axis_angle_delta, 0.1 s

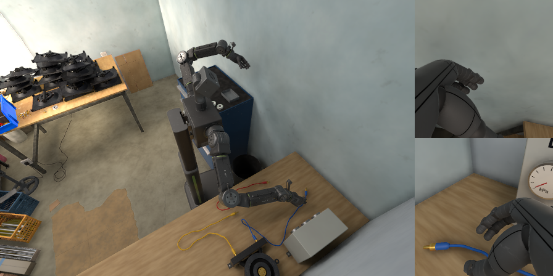R 445 -551 110, 54 36 -76, 48 -87 -7, 36, tips 13 15 105, 20 63 105, 5 64 106, -8 34 56, -18 33 50. L 444 226 560, 20 -82 -54, -83 -43 35, 81, tips 13 10 103, 18 -89 104, 3 -89 105, -11 -90 102, -24 -88 86. Base. Camera -153 -851 1296, 16 62 -77, 94 -34 -8

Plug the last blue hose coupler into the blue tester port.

right position: 4.9 0.7 -2.0; rotation: -0.59 0.08 0.81 11.8; gripper: 3.6; thumb: 0.0 0.0 0.0; index: 0.0 -0.1 0.0; middle: 0.0 0.0 0.0; ring: 0.0 0.0 0.0; little: 0.0 0.0 0.0
left position: 0.0 0.0 0.0; rotation: -0.55 -0.59 -0.59 0.1
